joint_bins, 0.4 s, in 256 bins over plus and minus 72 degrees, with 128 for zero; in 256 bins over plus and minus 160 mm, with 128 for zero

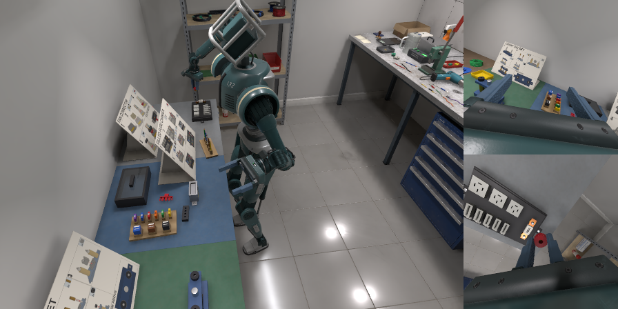R joints 45 126 -81 116 -86 50 -42, 180 -585 149, 5 -12 -99, 57 -81 12, 24. L joints -23 5 78 140 -93 63 -31, 272 482 311, 99 11 -7, 11 -99 5, 110. Torso joints 485. Base. Camera 451 1157 1029, -21 -73 -65, -95 31 -4

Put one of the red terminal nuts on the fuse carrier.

128 116 119 120 132 125 116 43 128 128 128 128 128 128 128 255 128 128 128 128
